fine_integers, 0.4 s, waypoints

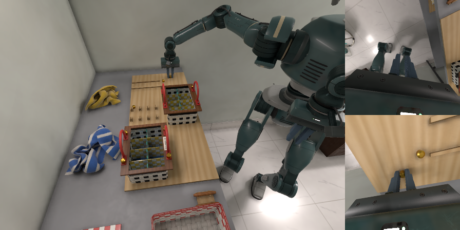R -14 -704 23, -1 0 -100, 61 -79 0, 15. L 338 -53 204, 0 0 -100, -2 -100 0, 14. Base. Camera 786 -228 614, -60 -35 -72, -50 87 0
-1433,-70405,2260,-29731,-10078,119,1474,33821,-5289,20374,31389,-324,-19,1374,0,0,0

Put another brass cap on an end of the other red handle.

7730,-66548,12629,-29730,-10074,121,0,33822,-5284,20370,31388,-324,-19,1374,1,-10,1
